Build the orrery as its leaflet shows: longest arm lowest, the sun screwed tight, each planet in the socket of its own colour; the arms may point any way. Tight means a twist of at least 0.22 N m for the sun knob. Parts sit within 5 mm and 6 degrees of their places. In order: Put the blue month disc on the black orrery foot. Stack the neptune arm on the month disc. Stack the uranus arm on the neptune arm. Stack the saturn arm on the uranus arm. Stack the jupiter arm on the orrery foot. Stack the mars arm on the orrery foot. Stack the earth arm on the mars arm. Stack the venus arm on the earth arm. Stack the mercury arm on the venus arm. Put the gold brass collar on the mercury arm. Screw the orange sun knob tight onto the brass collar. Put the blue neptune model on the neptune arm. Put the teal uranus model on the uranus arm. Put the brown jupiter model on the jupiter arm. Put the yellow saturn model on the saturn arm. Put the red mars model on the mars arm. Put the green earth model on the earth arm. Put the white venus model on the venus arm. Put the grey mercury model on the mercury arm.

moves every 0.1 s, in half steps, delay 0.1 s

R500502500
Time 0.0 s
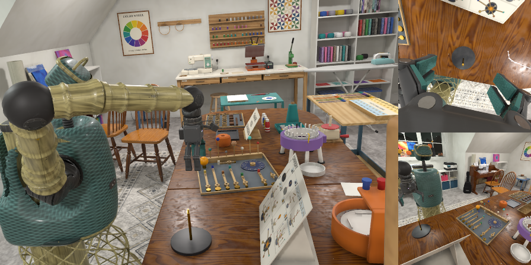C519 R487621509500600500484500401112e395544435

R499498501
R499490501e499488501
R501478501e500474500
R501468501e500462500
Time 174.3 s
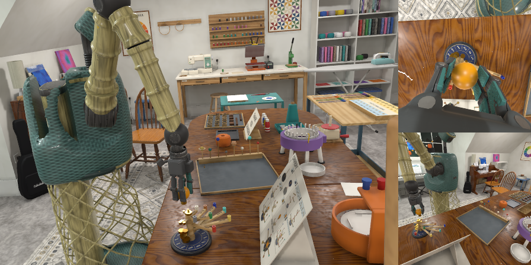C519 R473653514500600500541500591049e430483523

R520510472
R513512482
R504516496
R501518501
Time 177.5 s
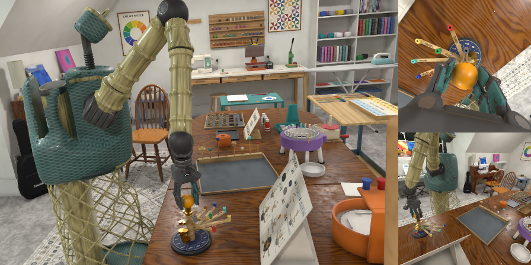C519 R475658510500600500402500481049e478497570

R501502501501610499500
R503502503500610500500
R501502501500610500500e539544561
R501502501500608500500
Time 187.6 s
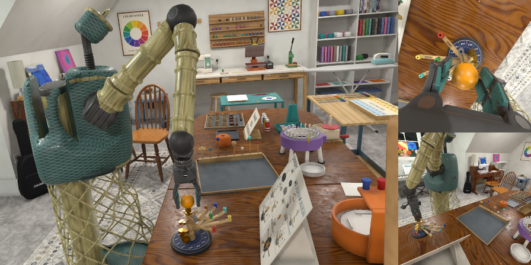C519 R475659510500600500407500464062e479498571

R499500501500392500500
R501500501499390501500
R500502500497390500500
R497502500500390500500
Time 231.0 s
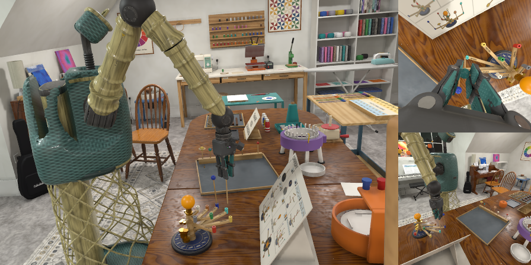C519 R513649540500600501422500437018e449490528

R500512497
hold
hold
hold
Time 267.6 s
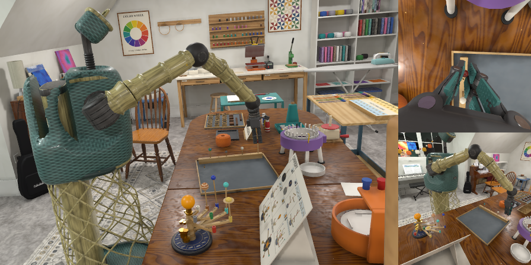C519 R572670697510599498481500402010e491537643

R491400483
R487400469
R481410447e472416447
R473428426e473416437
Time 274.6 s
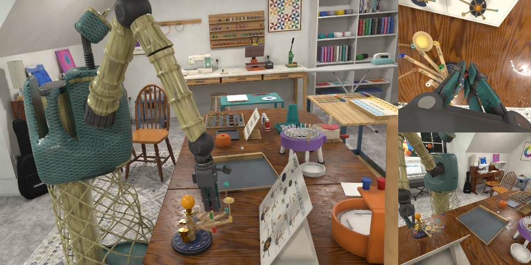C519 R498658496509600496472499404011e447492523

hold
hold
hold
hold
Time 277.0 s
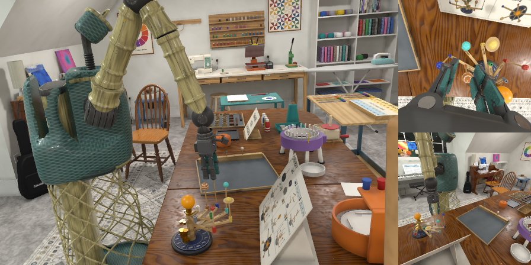C519 R500647547507600496468498405037e450478557

R504510612504504501500
R504510612
R505508613501502501500
R505508613501502501500
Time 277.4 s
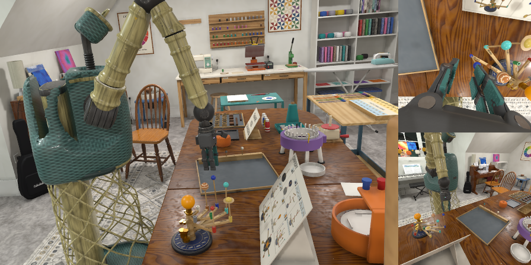C519 R500649571505600496466498406037e456478576

R505508613504504501500
R505510613
R505510613503502503500
R505510613501502501500
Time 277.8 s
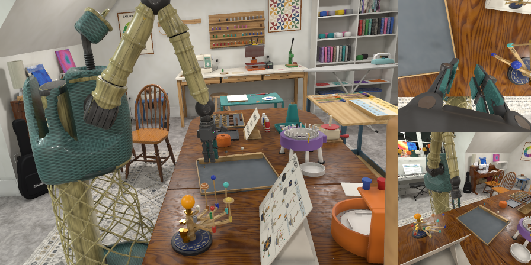C519 R501651598504600497464498407037e458480595

R507508614503502500500
R505508613504502501500
R505508613504504501500
R508508613e493510561
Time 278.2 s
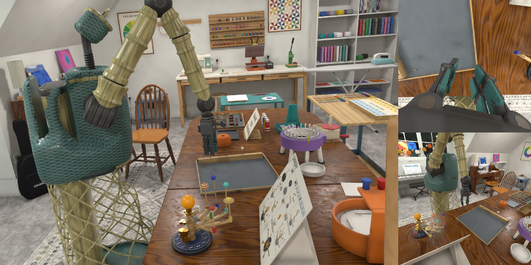C519 R502652620503600498462499408037e458482613

R507510614501502501500e497512554
R505510613503502503500e495514555
R506508612e490516561
R505508613503504500500e487516561
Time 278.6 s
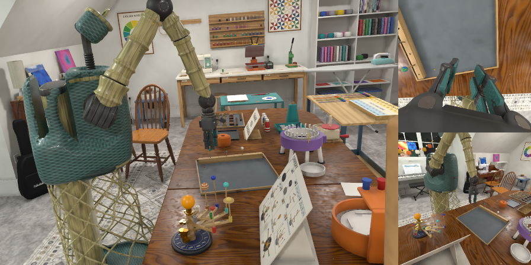C519 R503654644502600498461499408037e456486628

R505508613503504500500e489518560
R505510613503502503500e488522557
R507510614503502503500e499522543
R506510612e512524525
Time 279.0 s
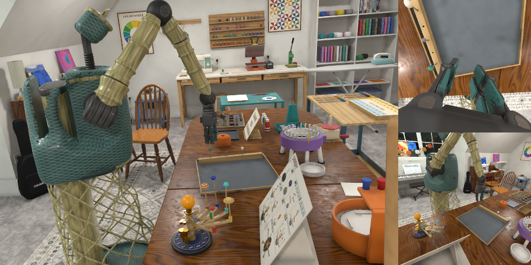C519 R504656669500600499458499409037e455492641

R506518603503502500500e525526514
R505530592503502500500e530534517
R504548569503502500500e538542518
R503560544e535546524
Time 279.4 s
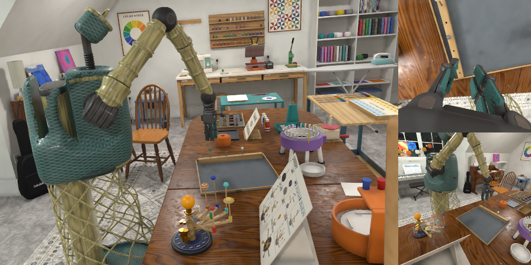C519 R504662688500600499457499410037e461500647

R502554518
R502536504
R500516500
hold
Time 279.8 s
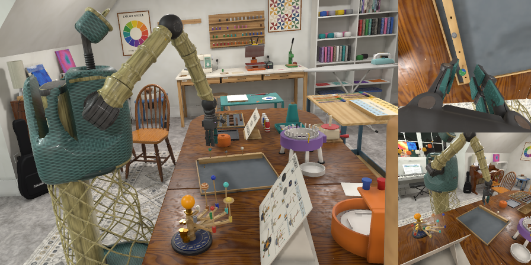C519 R505670691500600500457500410037e465507651

hold
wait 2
R500514500
R501528501
R501536501
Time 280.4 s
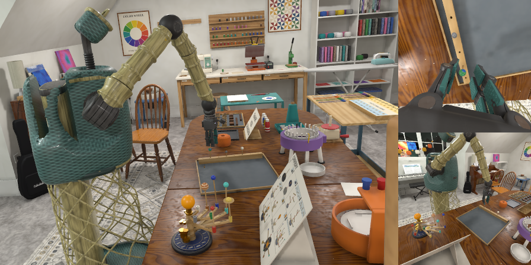C519 R505672690500600500457500410037e466509652

R501538501
R499534499
R500524500e514514497
R500514500
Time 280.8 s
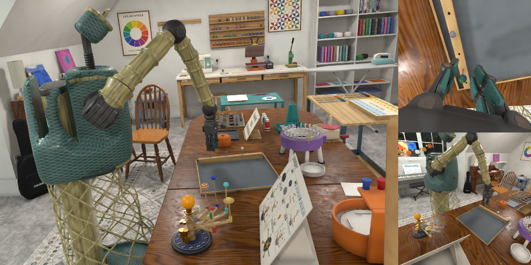C519 R505680691500600500457500410037e469513653

hold
hold
R499500501500500500464
hold
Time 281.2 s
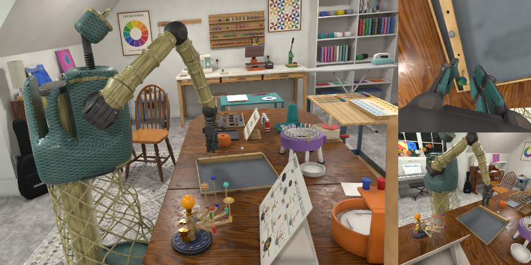C519 R505680691500600500457500410036e470514653

hold
hold
hold
hold
R500488500
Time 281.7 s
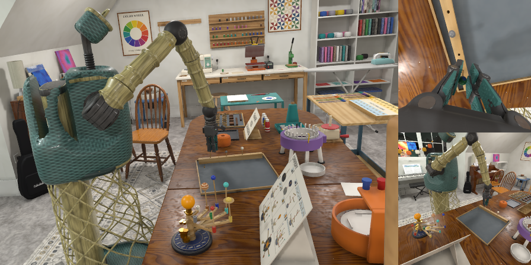C519 R505680691500600500457500410018e470514653

R499470499
R498442496
R498424490
R497424473
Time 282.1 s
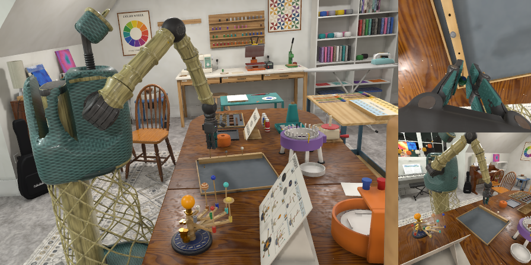C519 R505671690500600500457500410018e465505648

R498440452
R499458424
R500472402
R498478393e502460418
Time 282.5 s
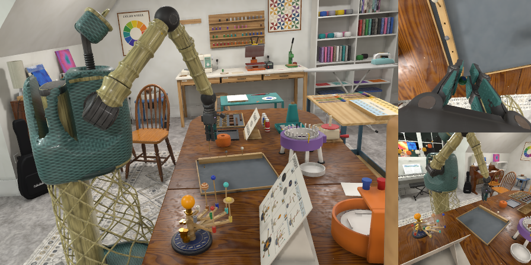C519 R505658677500600500457500410018e462494635

R495478393499498501500
R498478393
R497480394
R497480394499498499500
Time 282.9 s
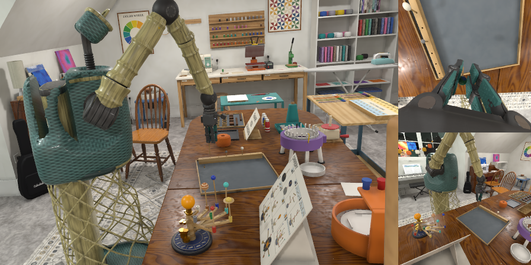C519 R504653654500600501458500409018e462487617

R497478391
R497478391499498501500
R497478391e485474410
R499480391e479476413
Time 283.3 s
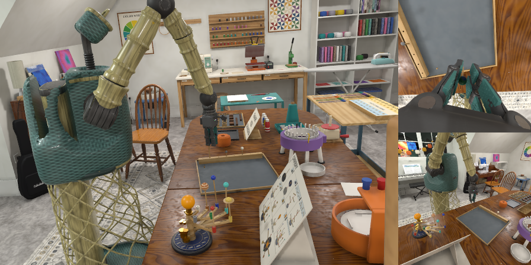C519 R503647627500600501459501409018e460481598

R499478391e472478415
R497478391497498500500e469480415
R498478393e465480417
R498480393e462482417
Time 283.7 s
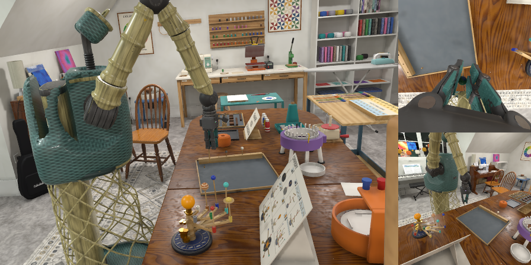C519 R503643606500600501460501408018e455478578

R498478393497498500500
R498478393
R498478393
R499478391
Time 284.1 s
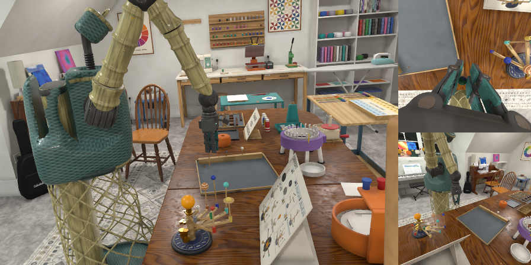C519 R502637580500600501461501408018e446476559

R499478391497498500500e445496417
R499478391
R498476390
R499476391
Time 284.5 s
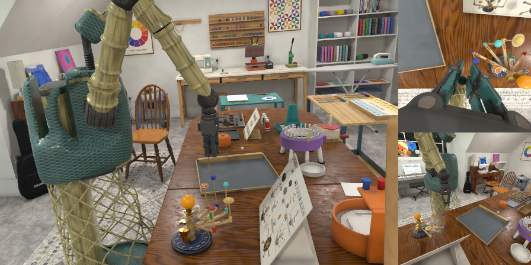C519 R502633559500600501462501408018e435476541

R499478391497498500500e456492474
R499480391e475484512
R501484392e487484523
R500496394e496498502
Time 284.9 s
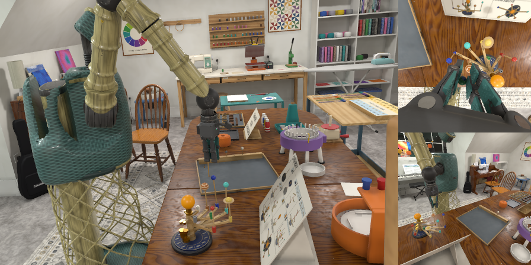C519 R501628536500600501463501407018e428475537

R500518397497498500500e508510480
R499548412e539520490
R501572433e567526504
R505582462e574534500
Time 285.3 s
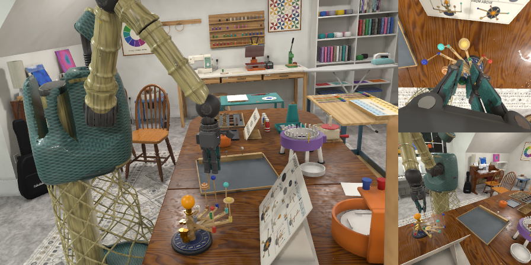C519 R501637514499600501464501407018e436480533

R503580481e562538489
R498560490e542528490
R498534496e521514495
R501514501e506504500
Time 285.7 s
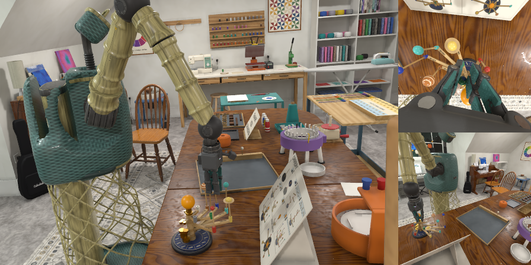C519 R501650511499600500464500407018e446487530

Re499500501
hold
hold
hold
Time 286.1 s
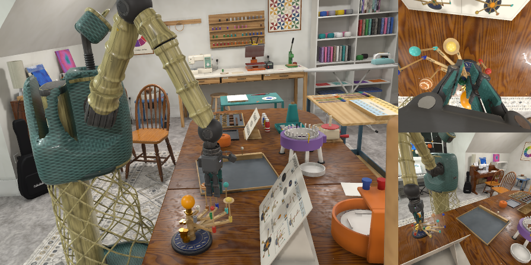C519 R501650511500600500464500407018e447487531

hold
hold
hold
hold
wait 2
